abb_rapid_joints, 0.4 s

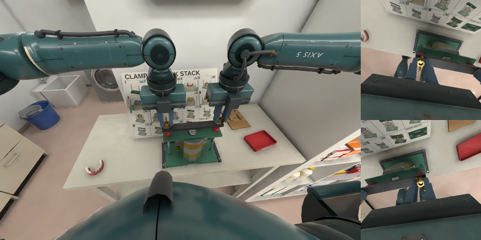R joints 112 49 -101 119 -75 88 -110, 381 -176 211, 0 0 -100, -1 -100 0, 17. L joints 104 16 -92 103 104 -90 85, 384 0 214, 0 1 -100, -1 -100 -1, 18. Torso joints 421. Base. Head -7 46. Camera 109 -10 500, 69 -9 -72, -12 -99 0
T_ROB_R: MoveAbsJ [111.9,48.8,-100.9,119.4,-74.9,87.9,-110.1], vmax, fine, tool0;
T_ROB_R: g_MoveTo 17.3;
T_ROB_L: MoveAbsJ [104.5,16.3,-91.8,102.6,104.0,-89.5,85.1], vmax, fine, tool0;
T_ROB_L: g_MoveTo 18.2;
Set_torso [421.0];
Set_base [0.0,0.0,0.0];
Set_head [-7.1,45.7];

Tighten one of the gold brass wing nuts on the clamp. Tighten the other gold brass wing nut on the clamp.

T_ROB_R: MoveAbsJ [111.8,48.8,-101.0,119.6,-75.1,87.7,-110.1], vmax, fine, tool0;
T_ROB_R: g_MoveTo 54.3;
T_ROB_L: MoveAbsJ [104.4,16.4,-91.8,102.7,104.0,-89.5,85.1], vmax, fine, tool0;
T_ROB_L: g_MoveTo 54.2;
Set_base [-0.1,0.0,0.0];
Set_head [-6.9,45.6];
